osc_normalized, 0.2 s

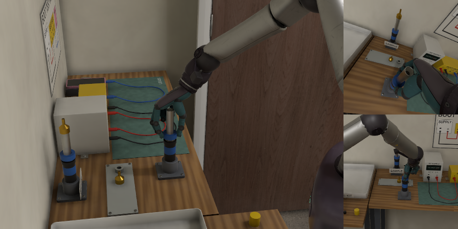R 584 -162 135, -16 22 -96, 93 37 -7, 32, tips 13 21 124, 24 68 126, 7 68 125, -10 41 57, -21 40 52. Camera 114 806 779, 38 -79 -48, -90 -44 1

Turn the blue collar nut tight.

[-0.005, -0.011, -0.002, -0.010, 0.003, -0.672, 0.64, 0.008, 0.001, -0.001, 0.000, 0.000, 0.000, 0.000, 0.000, 0.000, -0.006, 0.004, -0.002, 0.000, 0.000, 0.000]
